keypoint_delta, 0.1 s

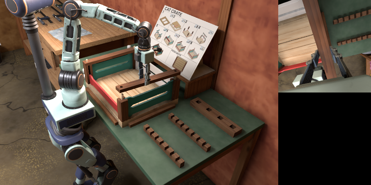R 29 739 1151, 1 100 0, 55 0 -83, 44. Base. Camera 1001, 0 58 81, 100 0 0

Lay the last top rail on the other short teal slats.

R500503501505501491495500506
